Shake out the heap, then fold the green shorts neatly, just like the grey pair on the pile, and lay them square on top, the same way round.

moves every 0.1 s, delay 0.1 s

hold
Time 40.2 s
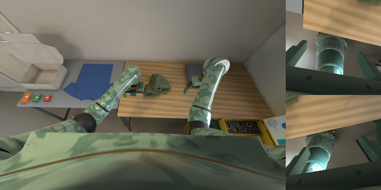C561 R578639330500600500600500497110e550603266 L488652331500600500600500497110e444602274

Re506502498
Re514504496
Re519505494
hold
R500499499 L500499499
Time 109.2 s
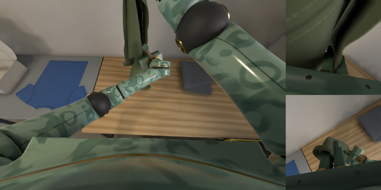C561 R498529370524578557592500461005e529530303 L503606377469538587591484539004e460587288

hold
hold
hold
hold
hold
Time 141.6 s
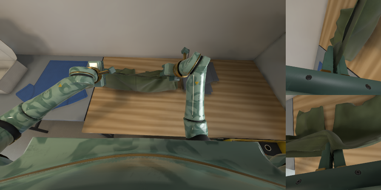C561 R527615342463580547593535514005e551607254 L453613348511567574501574433004e390586264

R500528469497494497500e506507471 L499527470497500500500
R499528469495496498500e509506472 L499527470496501500500
R500527469494499500500e507504473 L499527470494501500500
R500525469494500501500 L499525471493500500500
R500525469493500500500e505502474 L499525470492500500500
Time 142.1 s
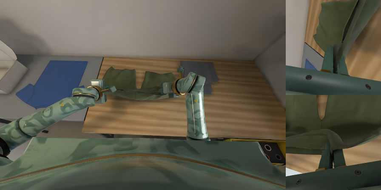C561 R526631324461585537592534518005e553611235 L453629330511573567501568426004e386588252

R499525471493500500500e506501477 L499524471492500500500
R499524472494500501500e503500477 L499524472493500500500
R500523474494500500500 L499523473493500500500
R500522475493499500500 L499523473493500500500
R500521478492500498500 L499523475492500500500
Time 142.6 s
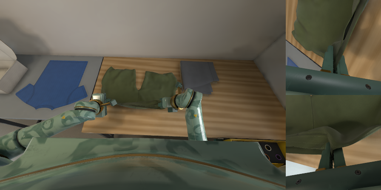C561 R525643311461588528592537514005e554611225 L452641316511581558501559419004e385588246

R501520479491501497500 L499523477492500501500
R501519480491500496500 L499522478491500501500
R501519481491500496500e505500497 L499522478491500500500
R501517483492501496500e505500498 L499520480492500500500
R501517483492501496500 L499519481492500500500
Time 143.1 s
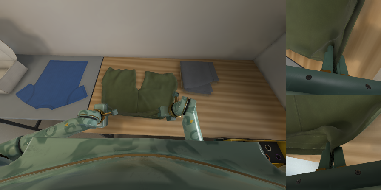C561 R525654300465593514593534508005e555611221 L452653304510588546500546411003e385589242

R501516484493500497500 L500517482493500500500
R501515484494500498500 L499516482493500500500
R501513484495500499500 L499515483493500500500
R500512486497500499500 L499513485494500500500
R500507492 L500507491496500500500
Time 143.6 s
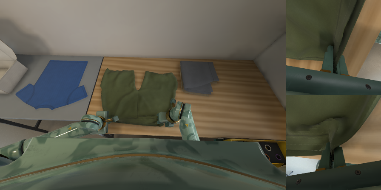C561 R525663290468595502595531503005e554610217 L451663294509594533500533406004e386591240

hold
R501500500
hold
L499499500
hold
R500500500499499500509 L500499500500501500509
R501500500 L500499500
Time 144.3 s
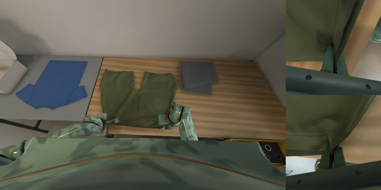C561 R525664289469595502595531503005e554610216 L451664292509595531500531405004e386591240

R502500500500500500508 L500499499500500500516
R502499499 L500499498
R503498499500500500509 L500498496500500499509
R504498500 L499498495
R506497500500500500509e499499499 L498497494500500500510
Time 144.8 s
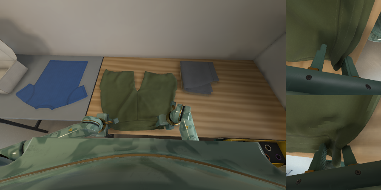C561 R526664289469595501595531504031e554610217 L451664292510595530500531405031e386590240

R508494500e498499498 L497495492
R509492499500500499505e501500499 L496492492499499500505
R511489499500500497500e504500500 L495488495498497499500
R512484501500500496503e502500501 L493484498496495499500
R514478502500500495500e500501504 L491478499494494498500
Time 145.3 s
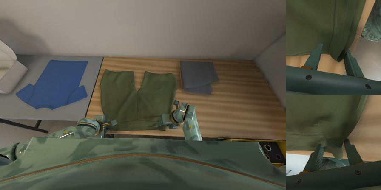C561 R532660289471596501596529504048e555610216 L449660288510595529503529404046e382587238

R515474502499500494500e504502507 L490474500493493498504
R517473503500500493500 L489472502493491498500
R519475505501500493500 L489474503494489499500
R521477506501500493500 L488476504495488500500
R524478508501500494500 L488477507495487501500
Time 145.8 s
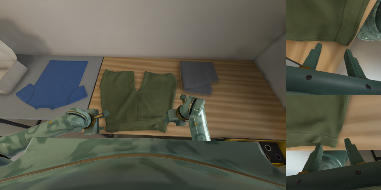C561 R539648290481598502598519503048e560611220 L444648289509598520517518403050e377581241

R526478511502500494500e536498520 L487478510496487501500
R528479513502500493500e539496522 L486479512496486501500
R530480513502500493500e537493522 L486480512495486501500
R532480515502500494500e536491522 L486479514496487501500
R535480517502500494500e535489522 L485479516496487501500
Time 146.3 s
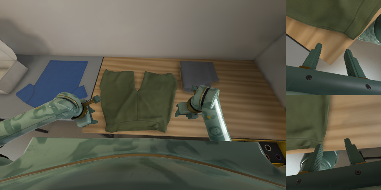C561 R553636296494600505600506504048e579609230 L436636294504599513541511409050e374575246

R529484514502500495500e527490517 L488484514496489501500
R515492507 L494492507498494500500
hold
hold
hold
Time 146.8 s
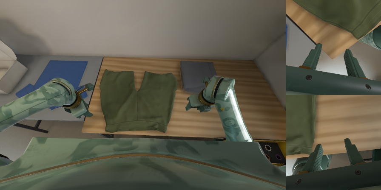C561 R565629301500600508600500504048e590605236 L432629299501600509554507416050e373572250

L500500500
hold
R499500501
R499501502
hold
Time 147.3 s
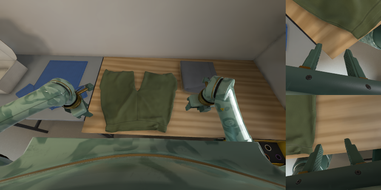C561 R564630302500600508600500504048e590606237 L432629299501600509554507416050e373572251

hold
hold
R500495508501501500500 L508495502500497500500
R500491518503501500500 L518491504500493500500
R500488526504501500500 L525488506500491499500
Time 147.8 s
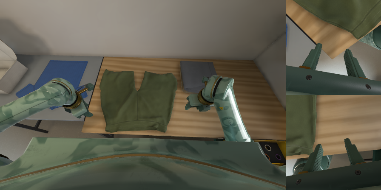C561 R564629304500600509600500503048e589605240 L434628300501600509556507418050e376574254

R499486529504501500500 L528486507500490499500
R499483532504501500500 L531484507500488499500
R499482534505501500497e498492530 L534483508500487499497
R499481537506501500497 L536482509500487499500
R499480539506501500500 L538481509499486499500
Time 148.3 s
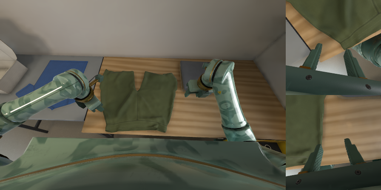C561 R564622319500599516600499501045e589603252 L448621303500600509571506429047e384579266

R499480540506501500500 L539481509499485498500
R499480540506502500500 L539481509500485498500
R499480540506502500500e485491528 L539481508500485498500e532488539
R499479539507501500500e485489527 L539480508500486499497e534486536
R499480538506501500500 L537481508500486499500
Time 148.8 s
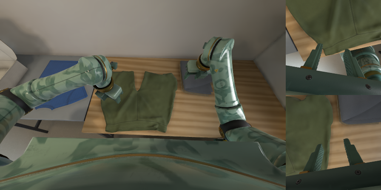C561 R564611340501597525600499498045e582598269 L469611307500600509587504450047e400575288

R499481536506501500500 L535482508500487498500
R499483533506501500500 L532484507500488498500
R499484530505501500500 L529485506500489498500
R499486525504501500500e488489516 L525487505500490499500e524488514
R499488521504501500500e491491513 L521489505500492499500
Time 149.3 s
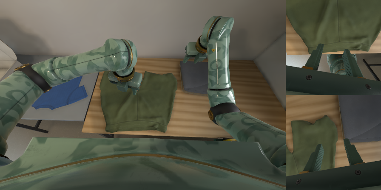C561 R563602359502594534600500497045e573592282 L487602311500600509596503472044e417566302

R500493512 L513493502500496499500
hold
hold
R499500499
hold
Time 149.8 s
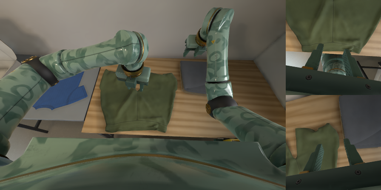C561 R563599365502593537600500496045e570589285 L492599313500600508598502479044e423563305

hold
L500500501
L499501502
hold
hold
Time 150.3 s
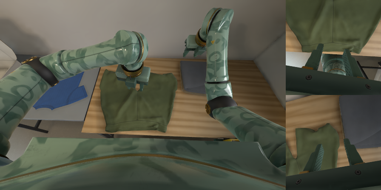C561 R563599365502593537600500496045e570589285 L492600313500600508598502479044e422563305

hold
B496500500
B484500500
B471500500
B465500500
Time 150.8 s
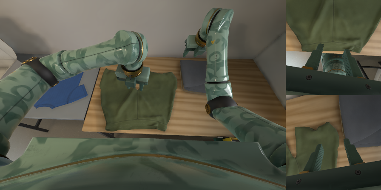C562 R563599364502593537600500496045e570589284 L492600313500600508598502479044e422563303

B472500500
B487500500
hold
hold
hold
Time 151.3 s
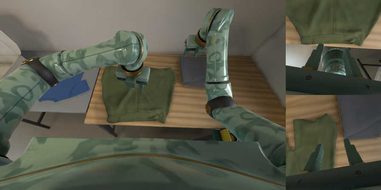C562 R563599364502593537600500496045e570589284 L492600313500600508598502479044e422563303

hold
hold
hold
hold
hold
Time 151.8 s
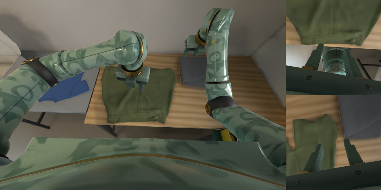C561 R563599365502593537600500496045e570589285 L492600313500600508598502479044e422563304

hold
hold
R500502500 L500502500e498495503
R500507500e500507500 L500506500e495487508
R500512500e501513501 L500512500e494485511
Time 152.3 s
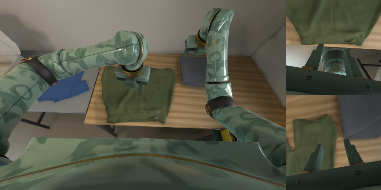C561 R563599364502593537600500496045e570589285 L492600313500600509598502479044e421560306

R500517500e502519502 L500517500e495489511
R500523500e501524501 L500522500e496495510
R500528500e499527500 L500527500e497501509
R500527499e500526500 L500526500e499505508
R500523499e502524502 L500522499e500507507
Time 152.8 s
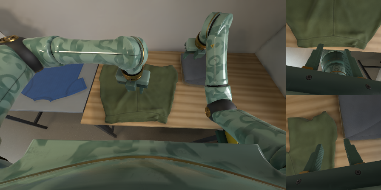C561 R563601362502593537600500496045e570590282 L492602311500600509598502479044e420548308

R500521499e503523503 L500520499e500508507
R500520500499500500500e502523503 L500520499499500500500e500509507
R500519500e503522504 L500519500e501509507
R500520500e504523503 L500519500e501510507
R500521499e504524502 L500521499e501511507
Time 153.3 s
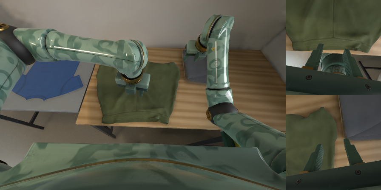C561 R563601358502593536600500496045e571591280 L492602307500600508598502479044e420541308

R500521500e504524502 L501521499e502511507
R500520500e504523503 L500520500e502510508
R500519499e505523503 L500519500e502510508
R500518500e505523503 L500519500e502509508
R500520500e505524503 L500520499e503509508
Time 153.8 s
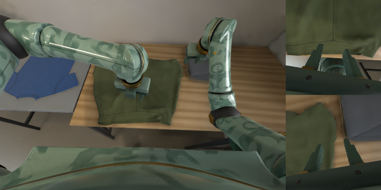C561 R563601354502593536600499496045e573592277 L492601303500600508598502479044e421536308

R500520500e506524503 L500520499e503508508
R500518499e507522504 L500518499e504505508
R500514499501500500500e510520505 L500514499e504501508
R500508499e510514505 L500509499501500500500e504496506
Re506506504 Le504492502
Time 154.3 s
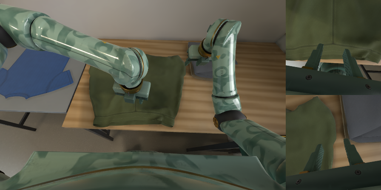C561 R563599349502593537600499496045e577593274 L492600298500600508598502479044e423528307

hold
hold
hold
hold
R500503504 L508503497499500500500
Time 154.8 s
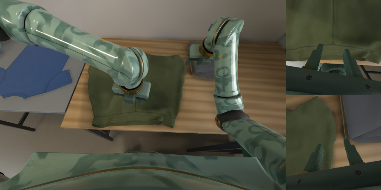C561 R563598348502593537600500496045e578593274 L492599297500600509598502479044e424524307

R499505509 L516505493498499500500
R498507513 L522508490497498500500
R498508516499500500500 L525509489496498500500
R498510517 L528510487496498499500
R499510519 L531510487496498499500
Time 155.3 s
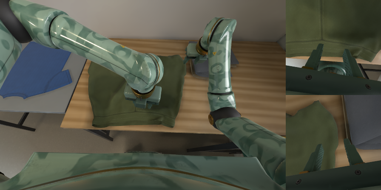C561 R562601355502593536600500496045e572593277 L502602293499600503598501481044e433526309

R498510519500500500500e485495508 L532510486496498500500
R498511520e487493509 L533511486495498500500
R498511520500500500500 L532511486495498499500
R498510519500500500500 L531510486496498499500
R498509518500500500500 L529509487496498499500
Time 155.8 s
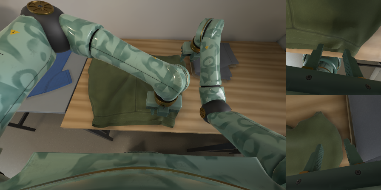C561 R561608365501594535600500496045e564590281 L519608286499600495599500485044e451532308

R498508516500500500500 L527509488496499500500
R499507514 L523508490497499500500
R499506512500500500500 L518506492498499499500
R500502507 L510503495499499499500
hold
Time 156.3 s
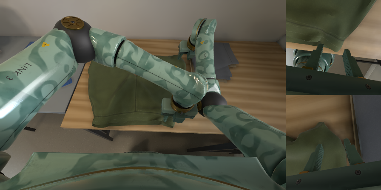C561 R560612373501594534600500496045e559585286 L531612280500599489599499487044e463538305

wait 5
R500499499
hold
hold
hold
R500501501 L501501502500502500500
R500503502 L501503503501505500500
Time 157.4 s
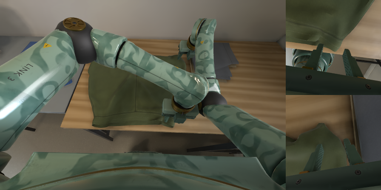C561 R561612373501594534600500496045e559585286 L531612280500599489599499488044e464538305

R501505502 L501504503502507499500
R500499499 L500500499500500500500
hold
L500498499
R500500500
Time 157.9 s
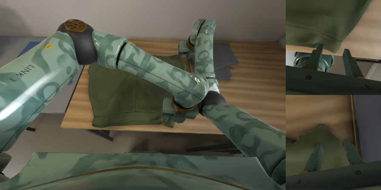C561 R561612374501594534600500496045e558584286 L531613281499599490599499484044e464539305

hold
hold
R500500499 L500500499
R500501500 L500501499
R500502501 L500502499
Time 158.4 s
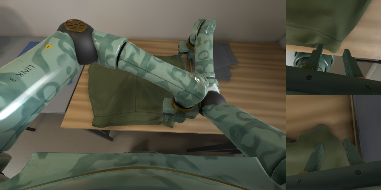C561 R561613374501594534600500496045e558584286 L531613281499599490599499484044e464539305

R500502501 L499502499
R500502500 L499502499
R500502500 L500503499
R500502501 L500503499
R500502501500500500493 L500502499500500500494
